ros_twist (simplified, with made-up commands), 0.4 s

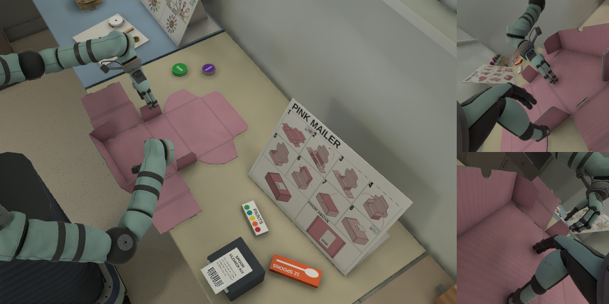R 509 -47 13, 2 3 -100, 22 97 3, 81, tips 13 -11 102, 18 89 104, 4 90 105. L 580 117 89, 6 -8 -99, -10 99 -9, 44, tips 12 -11 104, 18 -68 105, 3 -67 105. Base. Camera 289 -825 1207, 30 47 -83, 84 -54 0

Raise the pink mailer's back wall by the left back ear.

right_twist: {linear: {x: 0.000, y: 0.000, z: 0.000}, angular: {x: 0.00, y: 0.00, z: 0.00}}
right_gripper: {position: 0.073}
right_thumb: {thumb_x: 0.000, thumb_y: 0.000, thumb_z: 0.000}
right_index: {index_x: 0.000, index_y: 0.000, index_z: 0.000}
right_middle: {middle_x: 0.000, middle_y: 0.000, middle_z: 0.000}
left_twist: {linear: {x: 0.001, y: -0.001, z: -0.059}, angular: {x: 0.00, y: 0.02, z: 0.00}}
left_gripper: {position: 0.017}
left_thumb: {thumb_x: 0.000, thumb_y: -0.019, thumb_z: 0.000}
left_index: {index_x: 0.000, index_y: 0.016, index_z: 0.000}
left_middle: {middle_x: 0.000, middle_y: 0.019, middle_z: 0.000}
cmd_vel: {linear: {x: 0.000, y: 0.000}, angular: {z: 0.000}}
